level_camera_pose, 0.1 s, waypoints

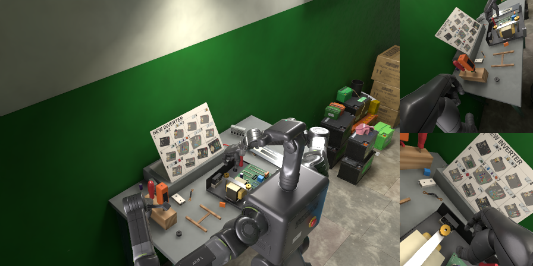R 151 1223 1458, 0 100 1, -89 0 46, 22, tips 15 21 125, 15 72 125, 6 44 74, -10 40 66, -22 39 59. L -204 1102 981, 0 100 0, -1 0 -100, 27, tips 16 -18 107, 16 -76 107, 6 -43 74, -10 -40 66, -21 -39 60. Base. Camera 1375, 0 57 82, 100 1 0
R538806614500600501411500546022t500500500i500500500m500500500r500500500l500500500 L449775495500600500499500400027t500500500i500500500m500500500r500500500l500500500 B500500500

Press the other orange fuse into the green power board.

R534807602500600500409500541022m500499500 L449775495500600500498500400027i501499500m500500499
